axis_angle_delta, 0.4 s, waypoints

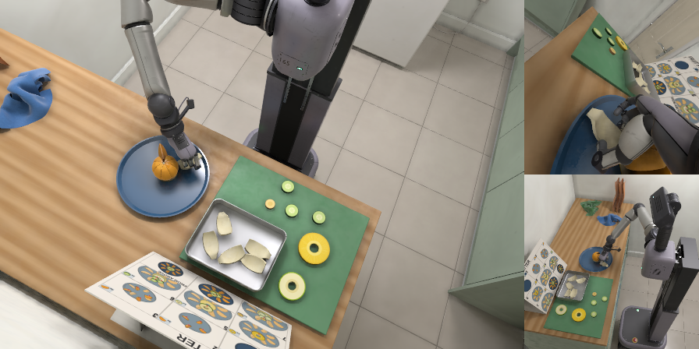R 402 -173 23, 0 0 -100, 47 88 0, 31, tips 12 9 91, 13 69 92, 5 36 62, -8 34 55. Base. Camera 800 160 1016, -42 -11 -90, -44 89 10

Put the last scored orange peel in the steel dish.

position: 0.0 0.0 -1.6; rotation: 0.03 -0.98 0.22 0.1; gripper: 3.1; thumb: 0.0 0.0 0.0; index: 0.0 0.0 0.0; middle: 0.0 0.0 0.0; ring: 0.0 0.0 0.0
base: 0.0 0.0 0.0
